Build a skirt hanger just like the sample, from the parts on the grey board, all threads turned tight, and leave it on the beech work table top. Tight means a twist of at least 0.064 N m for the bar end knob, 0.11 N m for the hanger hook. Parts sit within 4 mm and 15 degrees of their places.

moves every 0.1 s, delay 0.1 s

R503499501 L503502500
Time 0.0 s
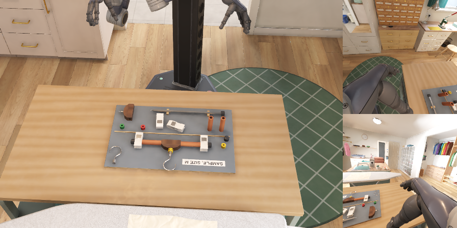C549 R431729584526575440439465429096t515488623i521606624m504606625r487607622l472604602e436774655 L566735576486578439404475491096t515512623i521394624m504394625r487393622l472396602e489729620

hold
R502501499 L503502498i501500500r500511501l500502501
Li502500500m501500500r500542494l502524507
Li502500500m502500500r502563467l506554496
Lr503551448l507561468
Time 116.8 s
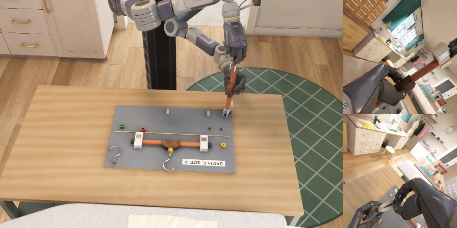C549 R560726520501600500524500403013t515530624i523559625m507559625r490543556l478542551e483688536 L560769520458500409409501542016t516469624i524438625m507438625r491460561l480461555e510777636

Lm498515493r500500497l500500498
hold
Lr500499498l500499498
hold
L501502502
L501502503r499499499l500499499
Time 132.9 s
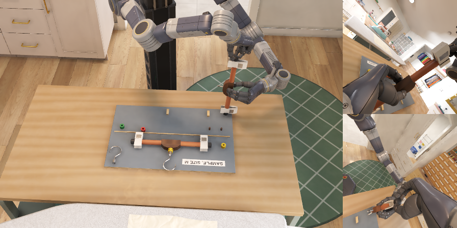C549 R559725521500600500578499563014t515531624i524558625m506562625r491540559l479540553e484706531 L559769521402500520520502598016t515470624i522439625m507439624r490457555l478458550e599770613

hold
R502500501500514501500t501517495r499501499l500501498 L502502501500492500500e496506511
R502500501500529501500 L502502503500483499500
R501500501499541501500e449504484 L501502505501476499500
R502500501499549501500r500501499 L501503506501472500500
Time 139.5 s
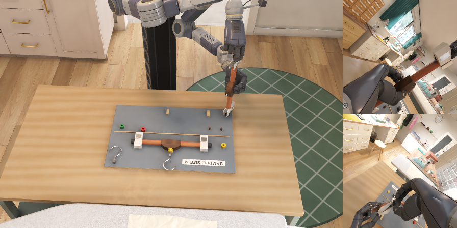C549 R560725521501600500504500400018t514526624i524558625m507560626r491540558l478540553e488687539 L560769521454500411411502546016t515470624i525438625m506439625r490457555l478458550e520782642

R503501501500486501500t500496500i500504500m500504500 L502504501500508501500t503472489
R503501501500471500500i500510500m500510499r500500503l500500502 L503504500500517500500
R502501500501458500500t501500500i500508500r500500504e438508473 L503503498500525500500
R502501500501449500500t501502500m499504499r500499503l500500504 L504503498500530500500
R502500500500446500500r500500502e441524477 L504504499501531500500
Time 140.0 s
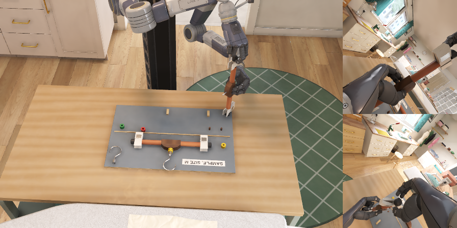C549 R560726521499600501560501420030t515524624i524568625m507570625r491540562l478540555e475691532 L560769521426499433433502574016t515470624i525438625m506439625r490457555l478458550e543789640

R502499500500447499500m500499500r500500502l500500503 L503504498501531500500e590499491
R502500501500448499500 L502503497501531500500
R502501500500449499500r499500502l500500502 L501503496500530500500
R501501498500449500500r499501502l501500502 L502503496500529500500
R501501499500448500500r500500502l501500501e506517498 L500503495501530500500
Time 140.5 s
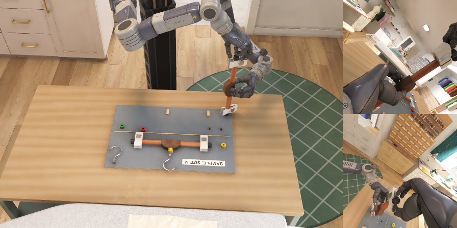C549 R560725521500600500600500506028t515525624i524568625m507569625r490540565l478539559e471705527 L560769521401499484484502599016t516470624i525438625m506439625r490457555l478458550e585783630

R502502500500452500500t500504500i500496500m500496500r500500501 L500502495501528500500
R503502501500460500500i500501500 L500502496500524500500
R502501502500472500500t500504500m500496500 L499502498499516500500
R502500501500487500500t500504500m500495500
R501500500i500501500 L500501501500501499500
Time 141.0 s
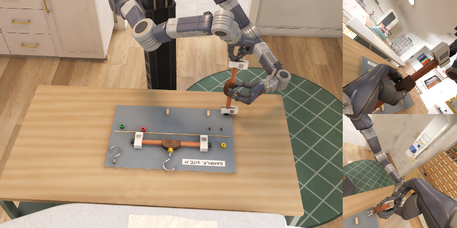C549 R560725521500600501578499563022t515529624i524569625m507564625r490540566l479539559e484705532 L560769521402499520520502598016t516470624i525438625m506439625r490457555l478458550e597771612

Rt500498500m500495500
Rt500503499i500498500m500499499
Rt501511497i499495499m499496498r500501498l500500498
Rt501519494i499492498m499494496r500500497
Ri499493498m499492496r500500497l501500497
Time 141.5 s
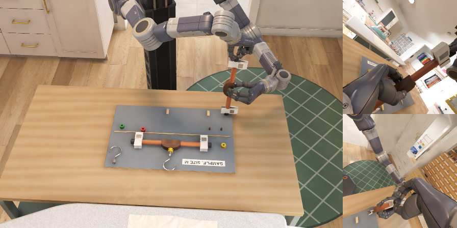C549 R560725521500600501578499563016t516533623i523565624m506563625r490540564l479540558e484705532 L560769521402500520520502598016t516470624i525438625m506439625r490457555l478458550e597771612

Ri500495499m500490496r500500497
Rt500513496m500489496r500500497l501500498
Rt500507498i500498500m500494498r500500499
Rt500501500i500501500m499500500r500500502l500500501
Rt500499500i500502500m500502500r500500502
Rt500498500i500504500m500503500
Rt500498500m500503500
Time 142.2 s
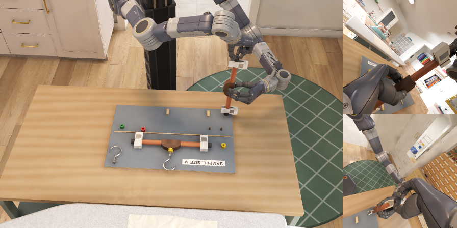C549 R560725521500600501578499563019t516531624i523565624m506565625r490540563l479540557e484705532 L560769521402500520520502598016t516470624i525438625m506439625r490457555l478458550e597771612

Ri500501500
Ri500498500
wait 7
R503501500t499503501i500499501m501495500r500500503l500499503
R504501500500500501500
Rt499498500i500498501m500495500l500500502
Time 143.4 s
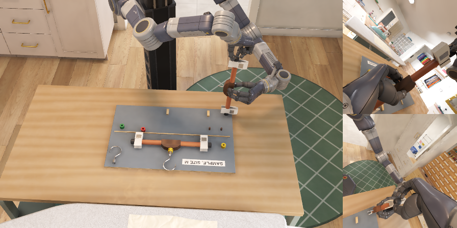C549 R560725521499600501578500563018t516531625i523564625m506564626r490540565l479539559e485705532 L560769521402500520520502598016t516470624i525438625m506439625r490457555l478458550e597771612

Ri500496501m500499500
Ri500496500
Ri500494500
Ri500494500
R502501501500502500500t500503499i500498499m500498499 L501502501500499500500i497512496m499516492
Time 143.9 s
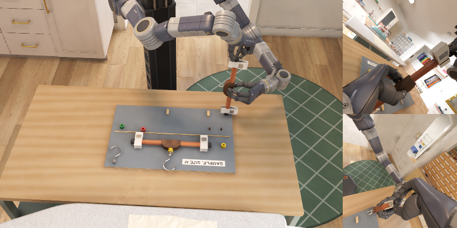C549 R560725521499600501578500563018t516528624i524559626m506563626r490540566l479539560e485705532 L560769521402500520520502598016t516470624i525438625m506439625r490457555l478458550e597771612

R502501501499514500500t500508498i499498498m500496498r500501499l500500499 L501502502500492500500
R501501500499528500500t500510498i499498498m500496498r500500497l501500497e453506482 L501502503501484500500
R500500501500540500500 L501503505501477500500
R500500502500548500500t502510498i499495499m500495499r500500497 L500503506501472500500e464529542
R502500502500551500500t502511497i499494498m499494498r500500497l500500497 L500503506501470500500e453526540
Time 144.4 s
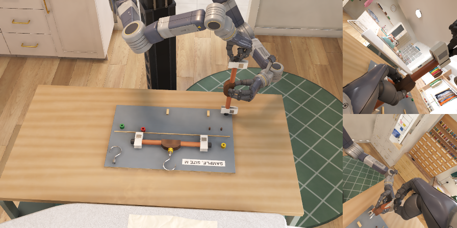C549 R560725521499600500599501510015t515531624i523559625m507562625r490540563l479539557e471704527 L560769521401500487487501599016t516469624i523438625m505439625r490457555l478458550e587782628

R503501502500551500500t502513496i499492497m499492497 L501503505500470500500
R503501502500550500500t502515495i499492497r500500497 L502503505500470500500
R502501502501550500500t502516495m500492496r500500497l500501498e491485502 L501503504501470500500
R502501501501552500500i498492497l500501498 L501503504501469500500
R503501501500554500500m500491496r499501498l500501498 L501504504500468500500
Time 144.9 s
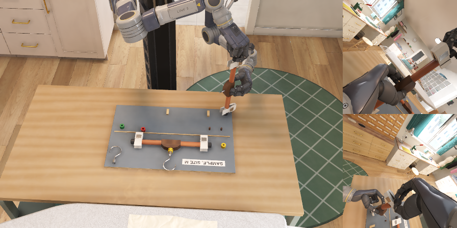C549 R560726521499600500565501424013t515531624i524558625m506562625r491540558l479540553e474693531 L559769521423500436436501577016t515470624i523439625m505439625r490457555l478458550e546790640

R503500501500550500500l500501498 L501504504501470500500
R503500502500541500500e511490508 L501504504501475500500
R503501501500529500500t501508498i499496499m500496499 L501504504501483500500
R503501500500515501500t500501500i500499500m500500501r501499501l500499501 L501504503501491500500
R502500500501506501500t500499500i500501500m500502500
